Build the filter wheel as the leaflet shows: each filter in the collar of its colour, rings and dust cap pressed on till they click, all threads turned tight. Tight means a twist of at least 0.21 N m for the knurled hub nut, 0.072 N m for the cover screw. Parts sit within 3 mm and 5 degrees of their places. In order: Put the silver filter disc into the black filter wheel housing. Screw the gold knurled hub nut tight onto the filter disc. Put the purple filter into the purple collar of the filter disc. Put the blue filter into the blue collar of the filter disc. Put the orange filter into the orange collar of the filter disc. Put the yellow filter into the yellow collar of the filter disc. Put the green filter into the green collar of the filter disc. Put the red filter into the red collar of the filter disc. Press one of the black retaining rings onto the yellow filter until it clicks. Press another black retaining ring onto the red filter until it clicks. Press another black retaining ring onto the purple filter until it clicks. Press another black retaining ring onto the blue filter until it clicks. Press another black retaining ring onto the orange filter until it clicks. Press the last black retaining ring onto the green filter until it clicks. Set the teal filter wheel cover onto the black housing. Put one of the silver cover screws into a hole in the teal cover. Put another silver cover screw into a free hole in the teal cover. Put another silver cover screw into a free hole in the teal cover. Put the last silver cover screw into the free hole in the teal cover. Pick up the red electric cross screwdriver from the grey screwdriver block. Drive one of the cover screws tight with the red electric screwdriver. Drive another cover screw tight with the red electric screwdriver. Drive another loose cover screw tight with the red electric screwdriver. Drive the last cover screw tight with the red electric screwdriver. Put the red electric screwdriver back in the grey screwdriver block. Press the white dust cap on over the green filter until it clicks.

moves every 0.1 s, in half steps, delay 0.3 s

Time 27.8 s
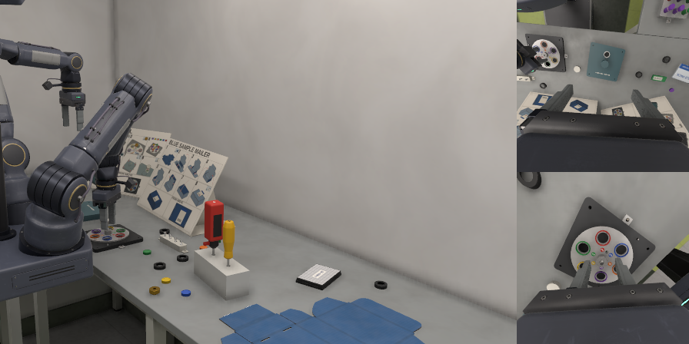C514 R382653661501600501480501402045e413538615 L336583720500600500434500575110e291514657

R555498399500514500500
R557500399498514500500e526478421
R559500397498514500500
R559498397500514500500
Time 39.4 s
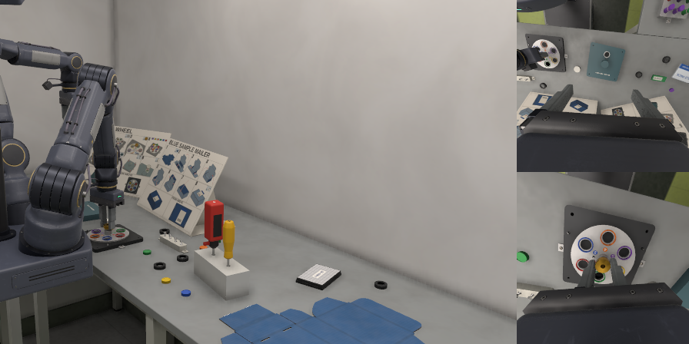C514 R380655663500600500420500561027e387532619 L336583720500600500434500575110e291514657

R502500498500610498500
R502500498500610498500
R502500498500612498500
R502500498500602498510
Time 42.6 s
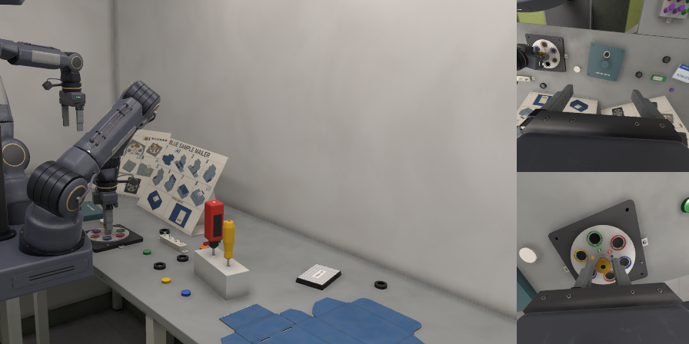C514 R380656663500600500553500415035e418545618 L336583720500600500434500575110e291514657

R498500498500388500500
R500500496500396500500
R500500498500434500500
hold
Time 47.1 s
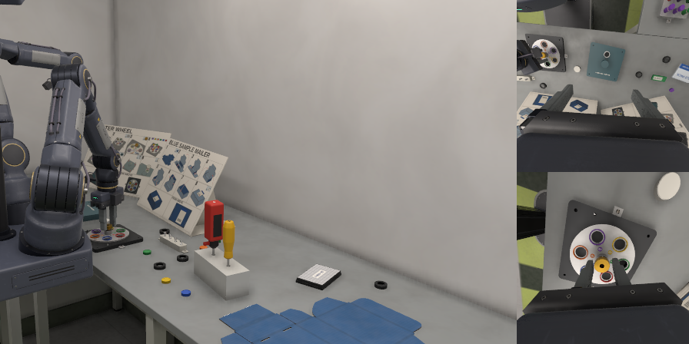C514 R381656663500600500534500594035e371533620 L336583720500600500434500575110e291514657

R500498496500390500500
R500498496500388500500
R500498498500388500500
R500500498500388500500
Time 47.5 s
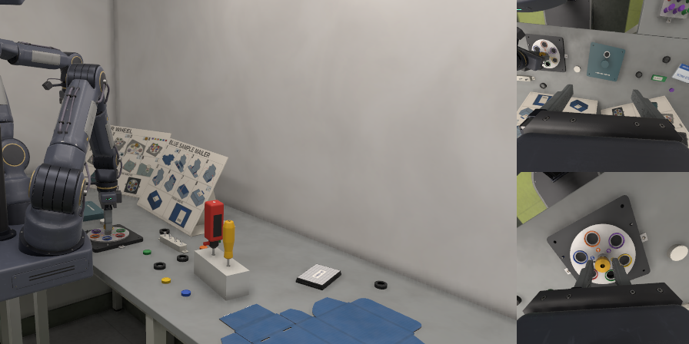C514 R380656663500600500456500590035e382532620 L336583720500600500434500575110e291514657

R500500498500388500500
R500500498500388500500
R500498496500388500500
R500498496500390500500
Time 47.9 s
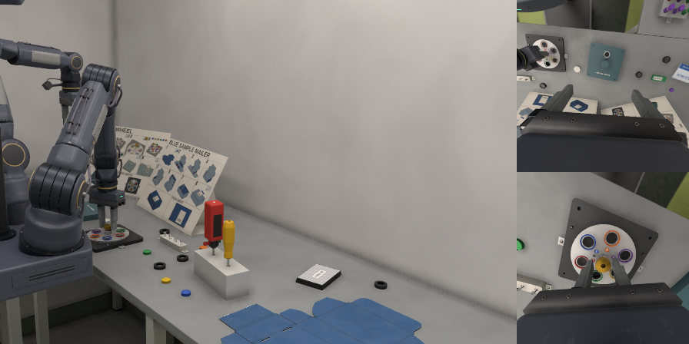C514 R380656663500600500404500530035e392533619 L336583720500600500434500575110e291514657

R500498498500390500500
R500500498500390500500
R500500498500388500500
R498500496500388500500
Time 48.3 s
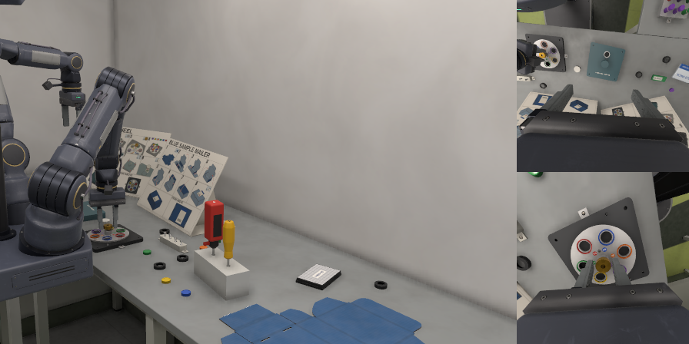C514 R381656663500600500413500451035e401536619 L336583720500600500434500575110e291514657

R500498498500390500500
R500498496500388500500
R500500498500390500500
R500500498500388500500
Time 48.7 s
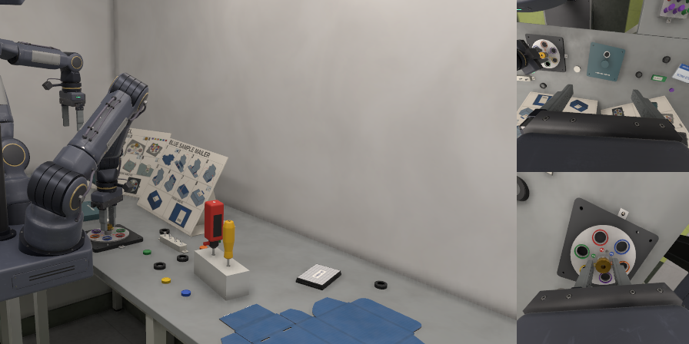C514 R380656663500600500474500403035e410540619 L336583720500600500434500575110e291514657

R500498498500388500500
R500498496500388500500
R500500496500390502500
R500500498500388502500
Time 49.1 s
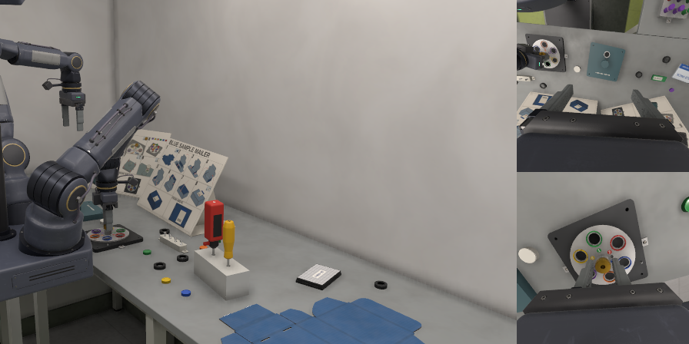C514 R380656663500600500552500415035e418545619 L336583720500600500434500575110e291514657

R500500498500388500500e532534498
R498498498502394500500
R498498496500432500500
R500498498500472500500
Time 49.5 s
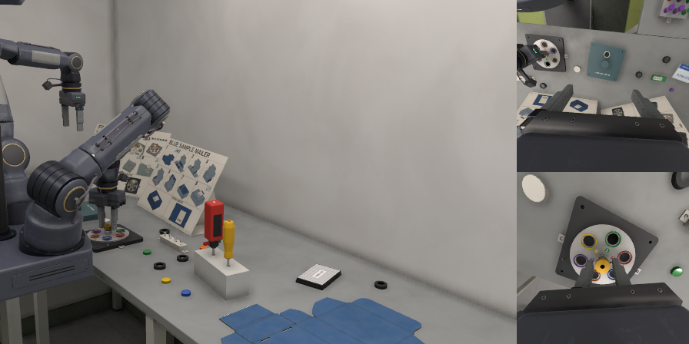C514 R381656663500600500598500478035e425551618 L336583720500600500434500575110e291514657

hold
hold
R500498496500518500489
R500498496500538500500
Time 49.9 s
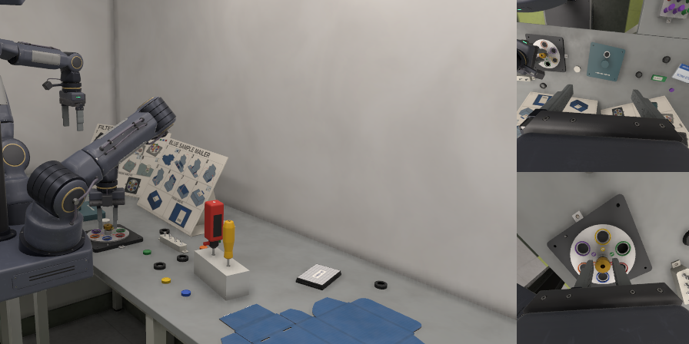C514 R380656663500600500596500529035e428555618 L336583720500600500434500575110e291514657

R500498498500568500500
R500500498500594500500
R500498498502608500500
R500498498500610500500
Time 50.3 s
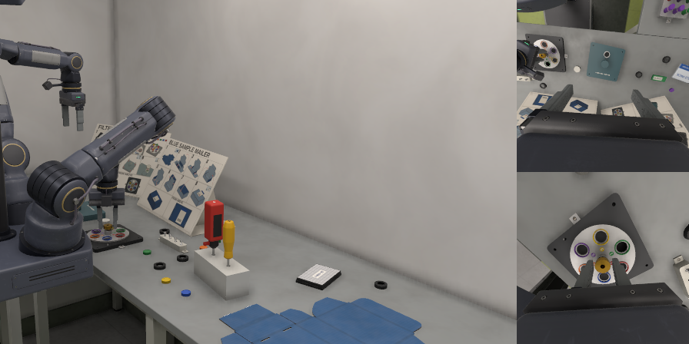C514 R380656663500600500599500517035e428554618 L336583720500600500434500575110e291514657

R500498498500612498500
R500498498500612498495
R500498498500614500500
R500498498500610500500e470478502
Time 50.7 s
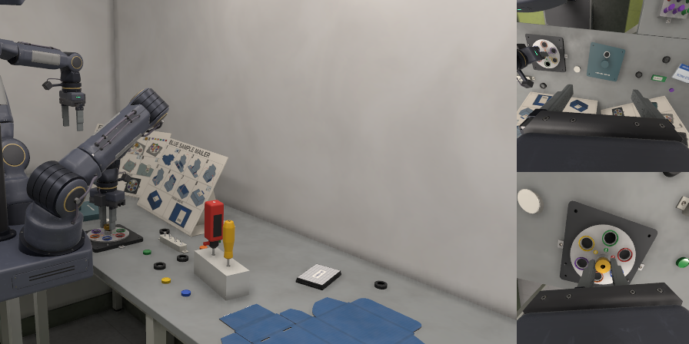C514 R380656663499600500584501446027e423549618 L336583720500600500434500575110e291514657

R500498498500612498500
R500498498500612498500
R500498498500612500500
R500498498500612500500
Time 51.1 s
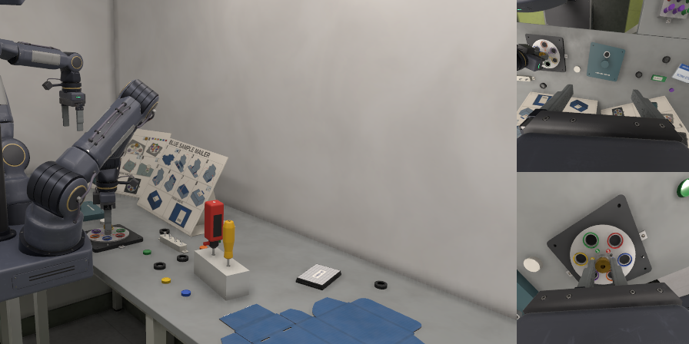C514 R380656663500600500520500402027e416543618 L336583720500600500434500575110e291514657

R500498498500610500500
R500498498500612500500
R500498498500610500500
R500498498500612500500
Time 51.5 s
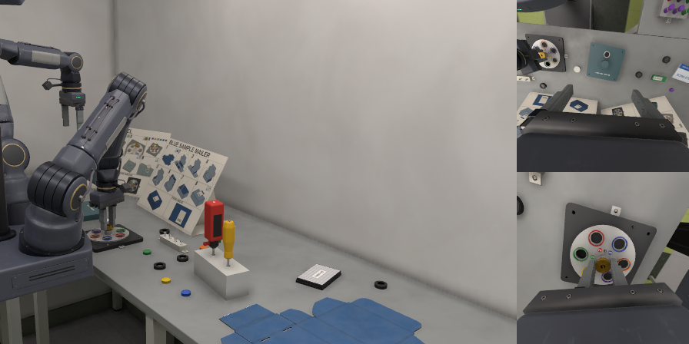C514 R380656663500600500443500418027e407538619 L336583720500600500434500575110e291514657

R500498498500612500500
R500498498500614500500
R500498498500612500500
R502498498500610500500
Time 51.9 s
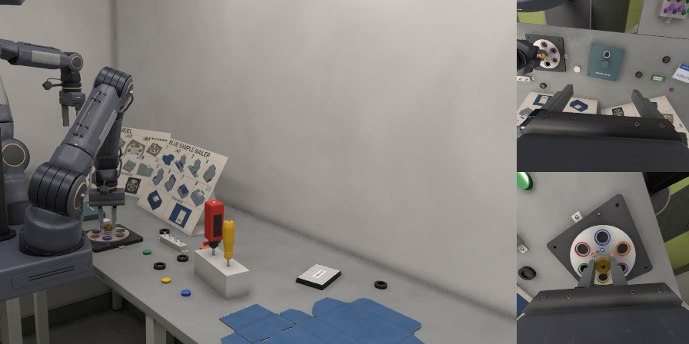C514 R380656663500600500401500484027e398535619 L336583720500600500434500575110e291514657

R502498498500612498500
R502498498500612498500
R502498498500610500500
R502498498500612500500e458500502
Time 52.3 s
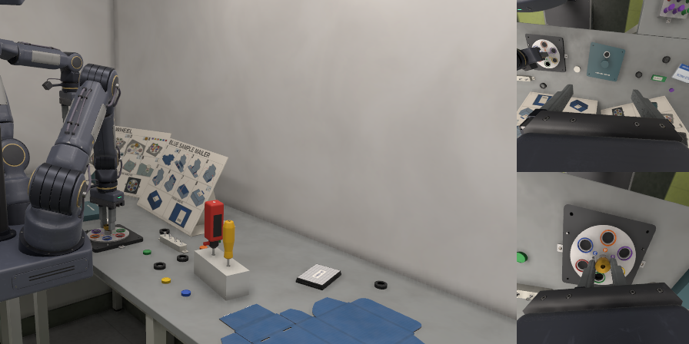C514 R380656663500600500421500561027e388533619 L336583720500600500434500575110e291514657

R502498498500610498500
R502498498500612498500
R502496498500610498500
R502496498500600500510
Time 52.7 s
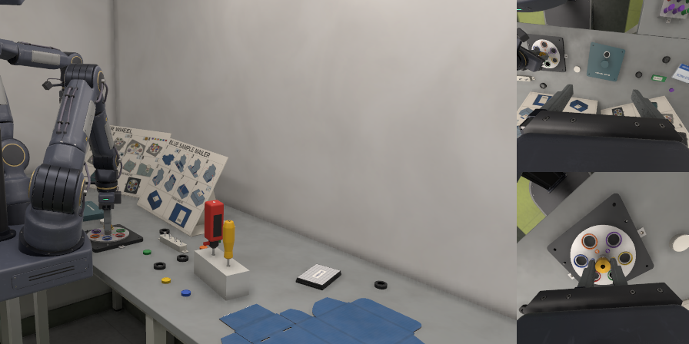C514 R380656663499600500488500599027e378532620 L336583720500600500434500575110e291514657

R502498498500550500508
R502498498500490500500
R502500498500438498500
R500500496500406500500
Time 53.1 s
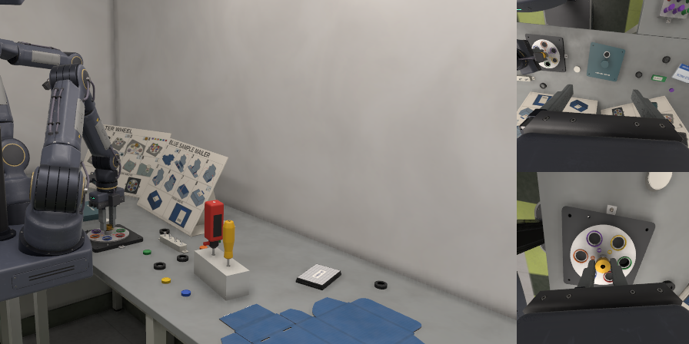C514 R380656663499600500562500578027e368533620 L336583720500600500434500575110e291514657

R498500496500390500500
R500498496500388500500
R500498496500386500500
R500500496500388500500
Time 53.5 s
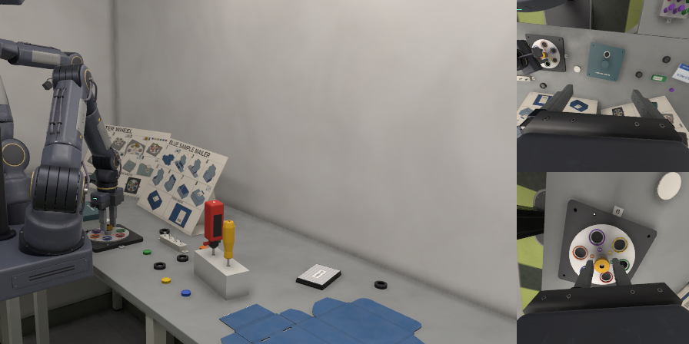C514 R380656664500600500534500594035e372533620 L336583720500600500434500575110e291514657

R500500496500388500500
R500498498500390500500
R500498498500390500500
R500498498500388500500
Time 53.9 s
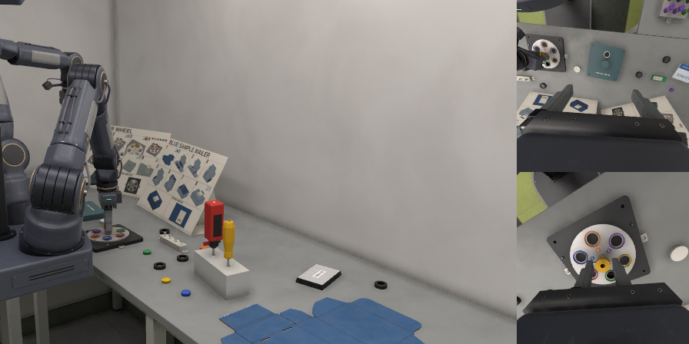C514 R380656663500600500455500589035e382532620 L336583720500600500434500575110e291514657

R500500496500388500500
R500500498500388500500e554516499
R500500496500386500500
R500498498500390500500
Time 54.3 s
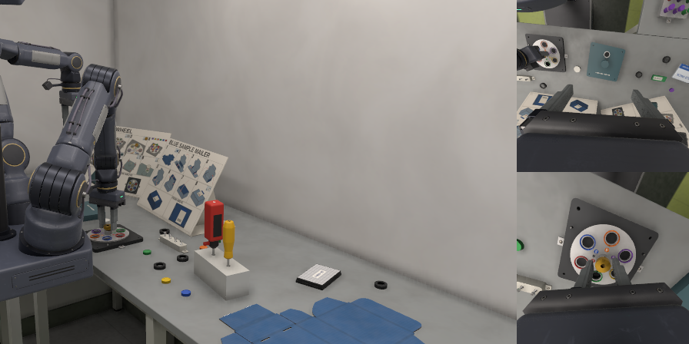C514 R380656663500600500405500530035e392533620 L336583720500600500434500575110e291514657

R500498496500388500500
R498498498500388500500
R500500498500388500500
R500500498500386500500
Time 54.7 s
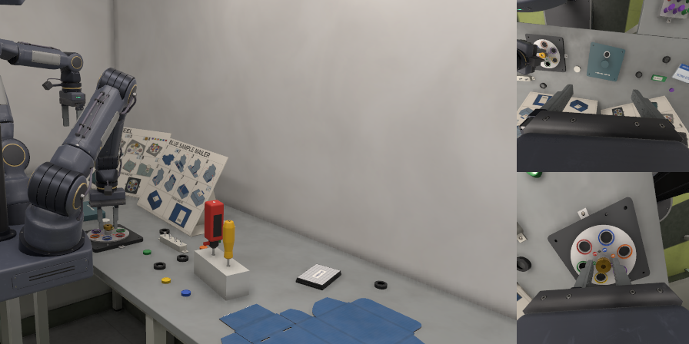C514 R381656663500600500412500452035e402536619 L336583720500600500434500575110e291514657

R500498498500388500500
R500498496500390500500
R500500496500388500500
R500500498500388502500
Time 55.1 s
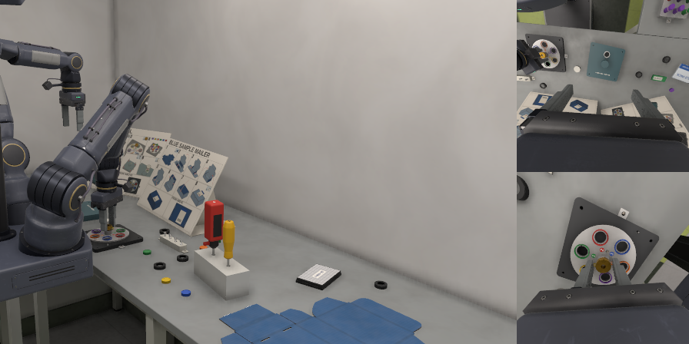C514 R380656663500600500475500403035e411541619 L336583720500600500434500575110e291514657

R498498498500390502500
R500498498500390500500
R500500496500386500500
R500500498500386500500
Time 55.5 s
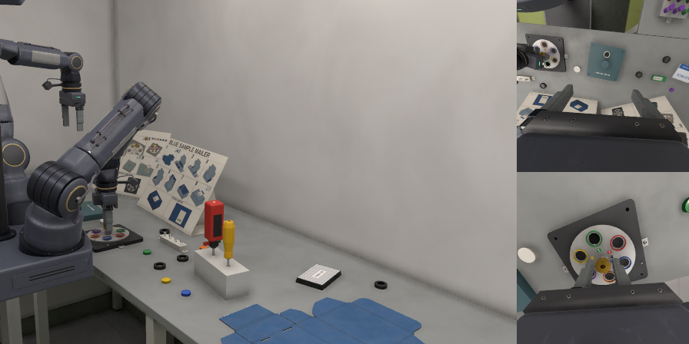C514 R380656663500600500553500415035e419546618 L336583720500600500434500575110e291514657

R500498498502390500500
R500498498502398500500
R500500496500434500500
hold
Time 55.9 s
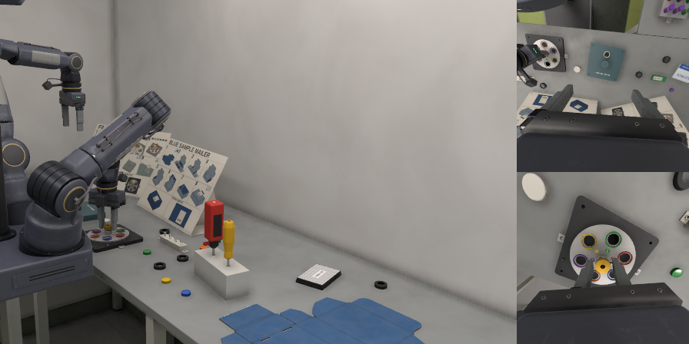C514 R380656663500600499598500480035e425552618 L336583720500600500434500575110e291514657

R500500498500496500500
hold
R500498498500502500489
R500498498500516500500
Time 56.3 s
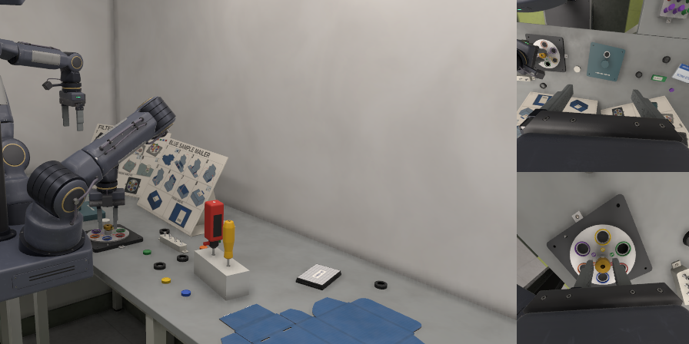C514 R380656663500600500596500528035e428555618 L336583720500600500434500575110e291514657

R500498496500534500500e500498500
R500498496500566500500
R500500498500596500500
R500500498500610500500
R500500498500610500500
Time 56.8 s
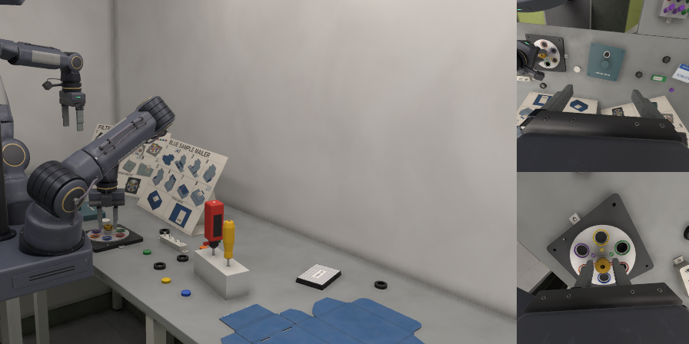C514 R380656663500600500599500517035e428555618 L336583720500600500434500575110e291514657

R500498498500612500496
R500498498500612498500
R500498498500610498500
R500498498500612498500
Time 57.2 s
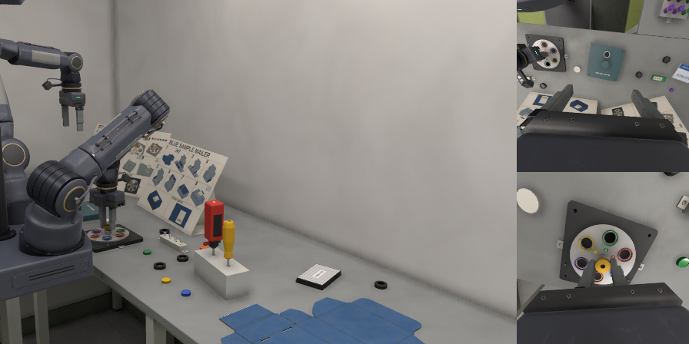C514 R380656663499600500584500446027e423550618 L336583720500600500434500575110e291514657

R500498498500612498500
R500498498500612498500
R500498498500610500500
R500498498500612500500
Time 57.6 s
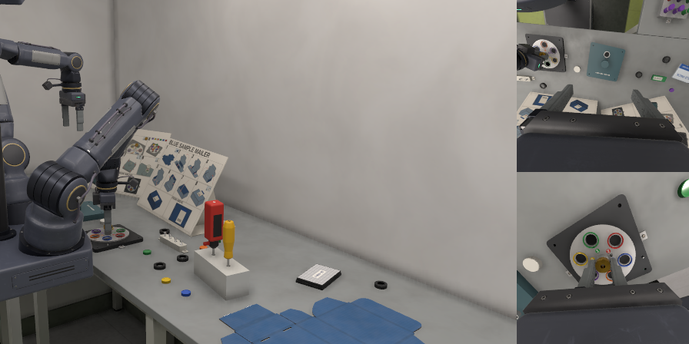C514 R380656663500600500520500402027e416544619 L336583720500600500434500575110e291514657

R500498498500612498500
R500498498500612498500
R500498498500612500500
R500498498500612500500e462488500
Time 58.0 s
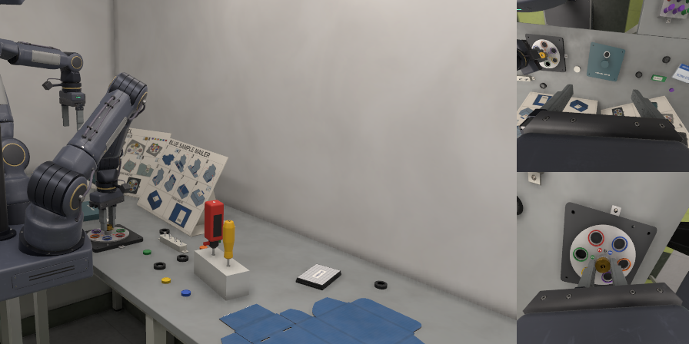C514 R380656663500600500443500418027e408539619 L336583720500600500434500575110e291514657

R500498498500612500500
R500498498500614500500
R500498498500612498500
R502498498500610498500
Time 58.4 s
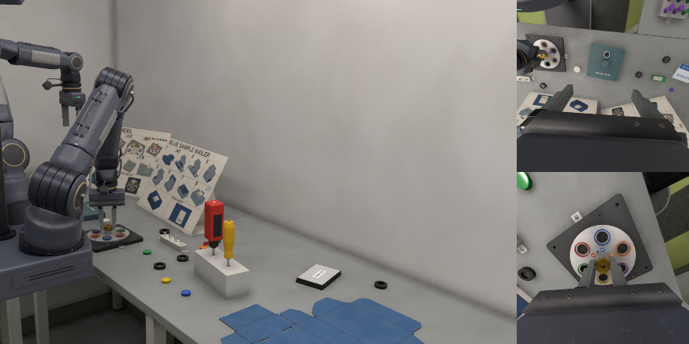C514 R380656663500600500401500484027e399535619 L336583720500600500434500575110e291514657

R500498498500610498500
R502498498500610498500
R500498498500614498500
R502498498500610498500
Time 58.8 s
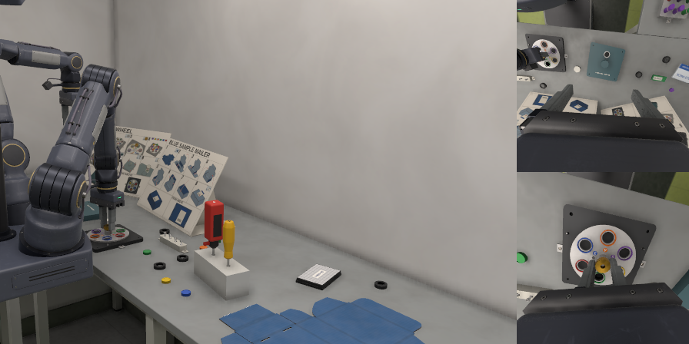C514 R380656663500600500421500561027e389533620 L336583720500600500434500575110e291514657

R500498498500610498500
R500498498500612500500
R500498498500612500500
R502498498500600498510
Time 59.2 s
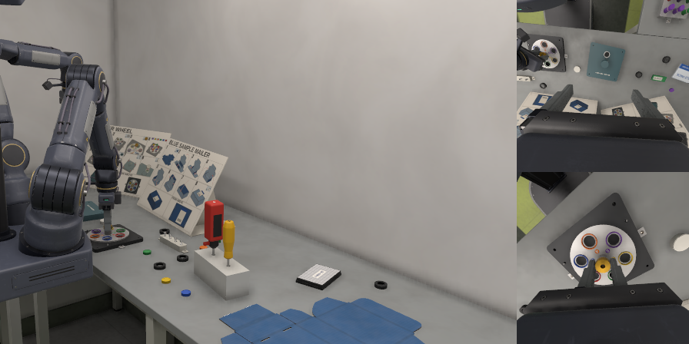C514 R380656663500600500489500599027e379532620 L336583720500600500434500575110e291514657

R502498498500552498508
R500498498500492500500
R500498498500436500500
R500500496500406500500
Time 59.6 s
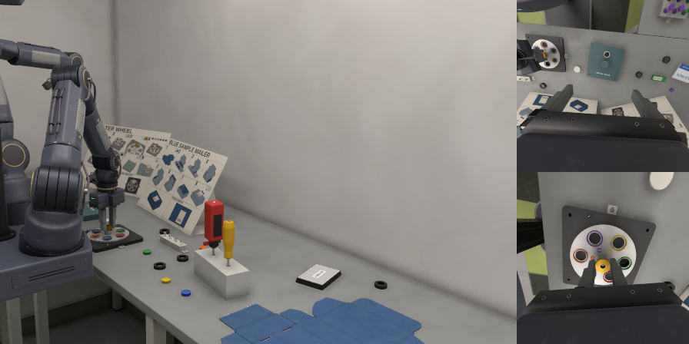C514 R380656663500600500562500579027e369533620 L336583720500600500434500575110e291514657

R500500496500390500500e554496501
R500500496500386500500
R500498498500388500500
R500498498500388500500
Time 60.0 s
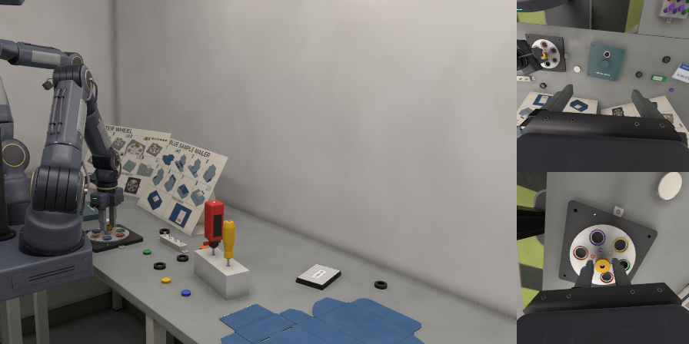C514 R380656663500600500534500594035e372533620 L336583720500600500434500575110e291514657

R500498498500390500500
R500500496500388500500
R500500496500388500500
R500498498500388500500
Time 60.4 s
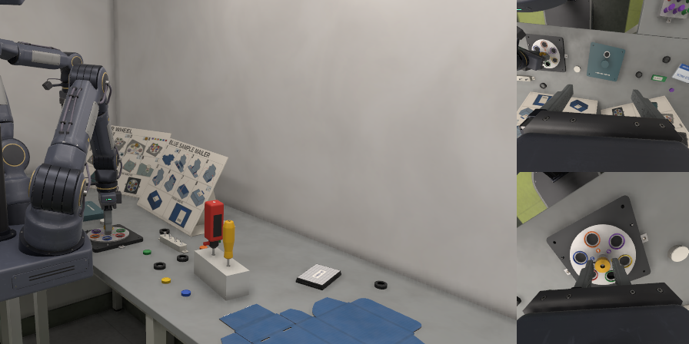C514 R380656663500600500455500589035e383533620 L336583720500600500434500575110e291514657

R500498498500388500500
R500500498500388500500
R500500496500390500500
R500500496500388500500
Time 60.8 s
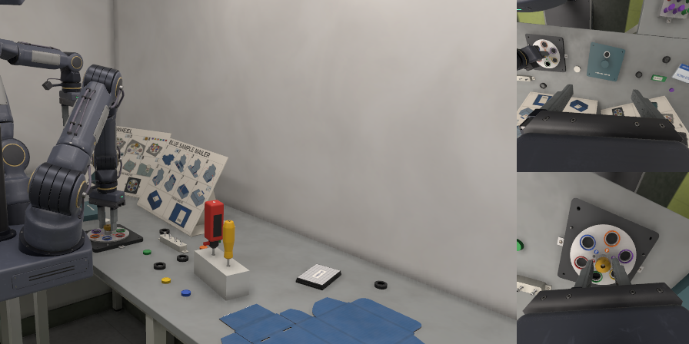C514 R380656663500600500404500529035e393534620 L336583720500600500434500575110e291514657

R500498496500390500500
R500498498500388500500
R500498498500388500500
R500500498500390500500
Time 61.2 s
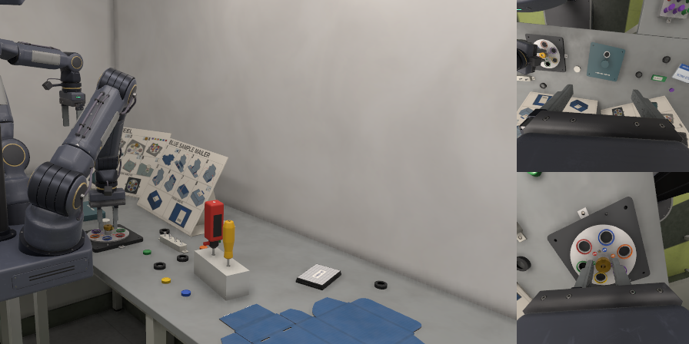C514 R380656663500600500412501452035e403537619 L336583720500600500434500575110e291514657

R500500498500390500500
R500500498500388500500
R500498498500386500500
R498498498500390500500
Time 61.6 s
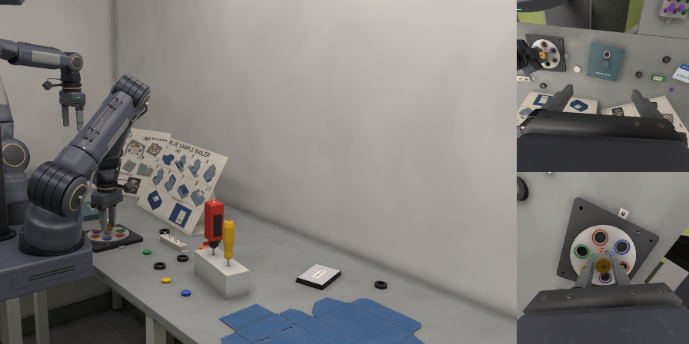C514 R380656663500600500474500403035e412541619 L336583720500600500434500575110e291514657

R498498496500388500500
R500500496500388500500
R500500496500390500500e536534498
R500500498500390500500
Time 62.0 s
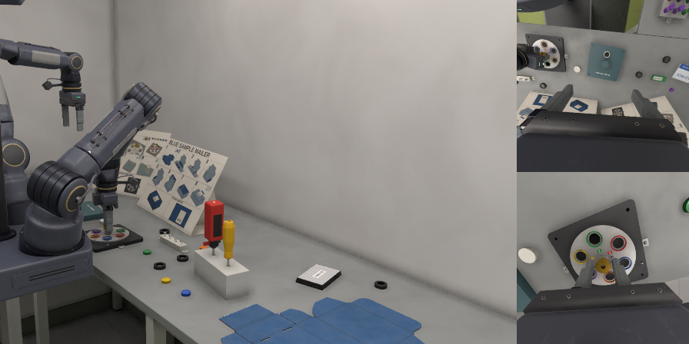C514 R380656663500600500552500415035e419546619 L336583720500600500434500575110e291514657

R500498498500388502500
R500498498500394502500
R500498498500432500500
R500500498500474500500
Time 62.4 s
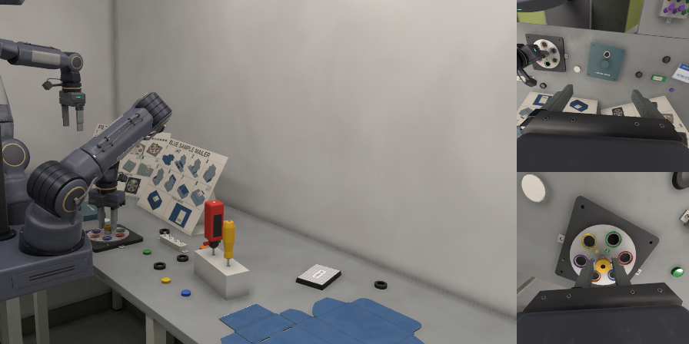C514 R380656663500600500598500478035e426553618 L336583720500600500434500575110e291514657

hold
hold
R500498496500516500489
R500498496500536500500
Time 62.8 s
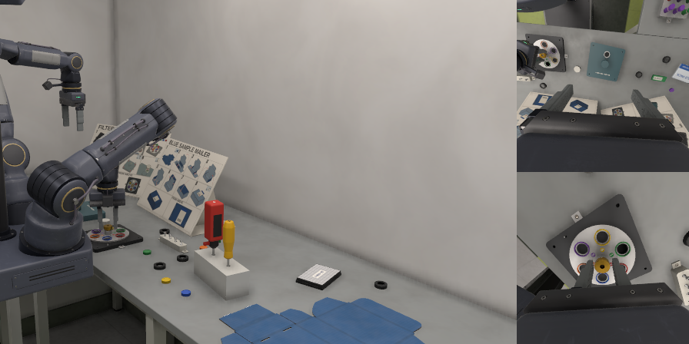C514 R380656663500600500596500528035e429556618 L336583720500600500434500575110e291514657

R500498498500568500500
R500500498500594498500
R500500498500608498500
R500498498500608498500
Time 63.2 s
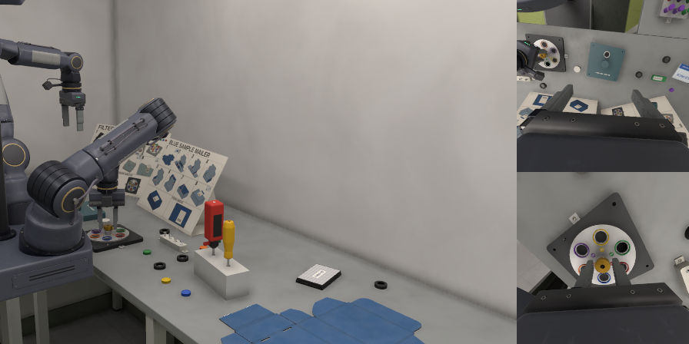C514 R380656663499600500599501517035e428555618 L336583720500600500434500575110e291514657

R500498498502582500495e484484501
R500498498502556500500
R500498498500540500500
R500498498500536500500
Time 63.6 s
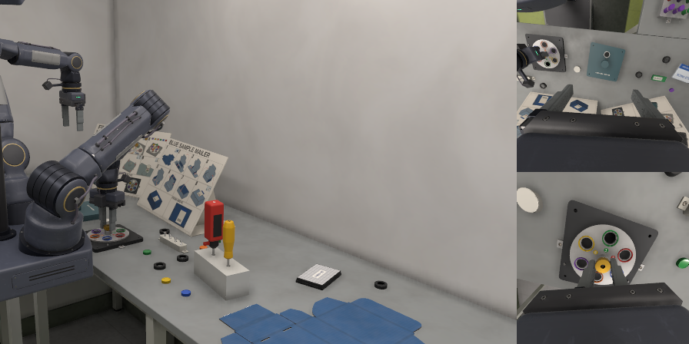C514 R380656663500600500585500448027e423550618 L336583720500600500434500575110e291514657

R500498498500536500500
R500498498500542500500
R500498498500566500500
R500498498500594498500
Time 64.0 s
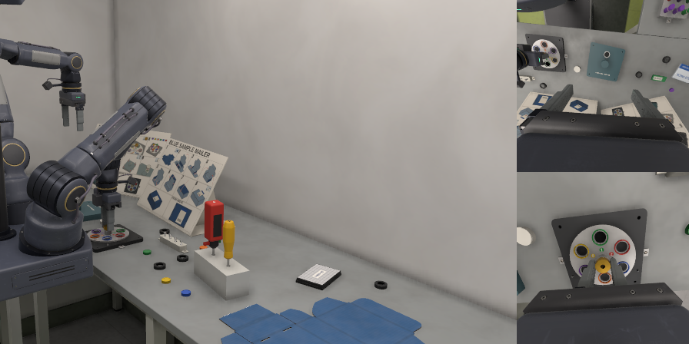C514 R380656663500600500562500422027e421548619 L336583720500600500434500575110e291514657

R500498498500608498500
R500498498500610500500
R500498498500612500500
R500498498500610500500
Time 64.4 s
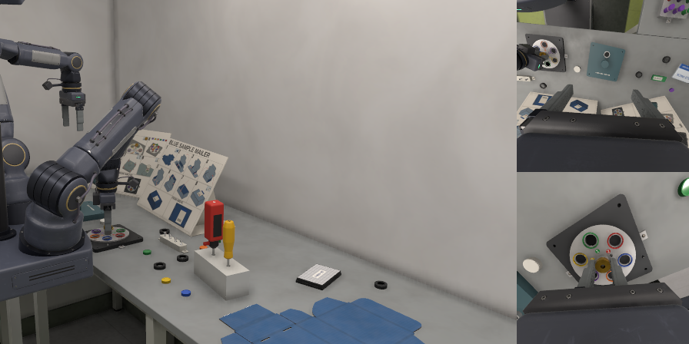C514 R380656663500600500519500402027e417544619 L336583720500600500434500575110e291514657

R500498498500610500500
R500498498500608500500
R500498498500582500500
R500498498500556498500
